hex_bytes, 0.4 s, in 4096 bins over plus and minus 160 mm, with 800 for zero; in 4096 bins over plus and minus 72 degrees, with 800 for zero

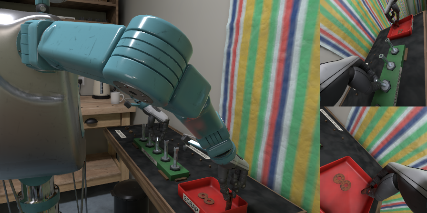R 202 356 579, 0 100 -1, 87 0 49, 2, tips 16 34 124, 16 57 126, 7 45 63. L 5 328 915, 0 100 0, -98 0 19, 3, tips 16 -33 124, 17 -57 126, 6 -45 62. Base. Camera 422, 1 21 98, 100 -4 0

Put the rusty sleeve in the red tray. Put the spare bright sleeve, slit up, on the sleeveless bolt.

7FF7FF805800800800FFF800800800800800800800800800804805821800800800FFF800800800800800800800800800800800800
